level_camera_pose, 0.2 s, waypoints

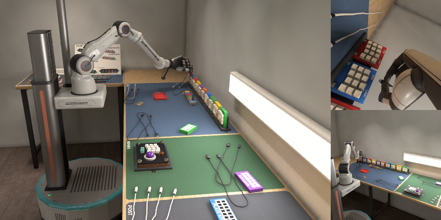R 221 517 2302, 96 24 -13, 14 -5 99, 0, tips 25 54 155, 26 79 157, 9 64 89, -14 61 79, -31 60 72. Base. Camera 659, 0 35 94, 100 -1 0
R555629825596524487514495599000t500500500i500500500m500500500r500500500l500500500 B500500500

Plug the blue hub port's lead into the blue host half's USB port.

R556630825594522473529498596000t502520487i502486493m500501499r499500499l501500500
